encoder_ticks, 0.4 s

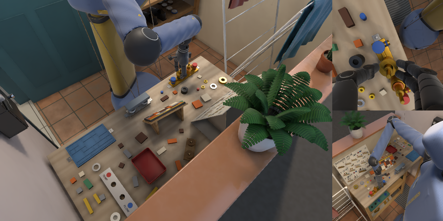R joints 83 49 -114 130 -69 -21 44, 484 -236 68, -2 2 -100, -56 83 3, 40, tips 0 -32 176, 15 30 178, -15 30 178. Torso joints 810. Base. Camera 721 -1112 1009, -19 51 -84, 93 36 1
2996,2610,746,3531,1264,1810,2544,40,0,-32,176,15,30,178,-15,30,178,810,0,0,2048

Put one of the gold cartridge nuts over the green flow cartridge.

2993,2617,752,3536,1266,1805,2792,41,0,-33,176,15,32,178,-15,32,178,811,0,0,2048
